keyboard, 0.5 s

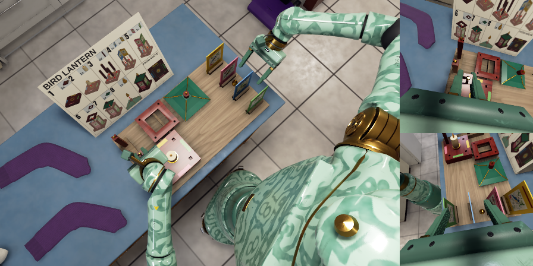R 182 881 421, -45 79 -42, -68 0 73, 80. L -193 868 127, -42 79 45, 73 -1 68, 17. Base. Camera 1938, 0 98 22, 100 0 0

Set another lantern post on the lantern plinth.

L> d69 r4 w71 x17
